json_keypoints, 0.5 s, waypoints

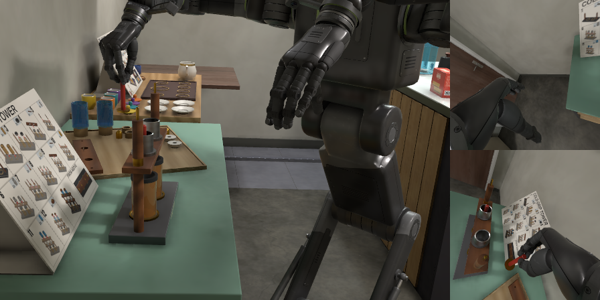R 426 -386 300, 0 0 -100, 98 20 0, 2, tips 15 36 124, 24 52 126, 6 54 125, -10 42 56, -22 41 51. L 511 199 344, 0 0 -100, -100 0 0, 96, tips 15 12 123, 21 -106 124, 4 -106 125, -13 -107 122, -28 -104 102. Base. Camera 1140 632 528, -70 -65 -31, -69 72 4
{"right": {"points": [426.5, -385.6, 419.8, 415.2, -387.9, 299.9, 437.2, -383.4, 299.8], "thumb": [15.1, 35.8, 123.6], "index": [23.7, 52.3, 125.8], "middle": [5.6, 54.2, 124.5], "ring": [-10.0, 42.2, 55.9], "little": [-21.8, 41.5, 50.6]}, "left": {"points": [511.2, 199.1, 464.3, 453.3, 199.0, 344.3, 569.3, 199.1, 344.3], "thumb": [15.1, 12.0, 123.1], "index": [21.1, -105.7, 124.2], "middle": [4.0, -106.2, 125.3], "ring": [-12.5, -106.9, 121.5], "little": [-28.1, -104.4, 102.2]}, "base": [0.0, 0.0, 0.000]}

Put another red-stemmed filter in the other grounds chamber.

{"right": {"points": [445.5, -286.6, 454.5, 435.4, -288.4, 334.5, 455.0, -284.4, 334.4], "thumb": [15.1, 45.8, 120.7], "index": [22.5, 46.7, 123.7], "middle": [5.8, 49.9, 122.6], "ring": [-10.2, 42.4, 55.8], "little": [-21.4, 41.5, 50.5]}, "left": {"points": [511.8, 199.5, 463.9, 453.9, 199.4, 343.9, 569.9, 199.5, 344.0]}, "base": [-0.1, 0.0, 0.000]}
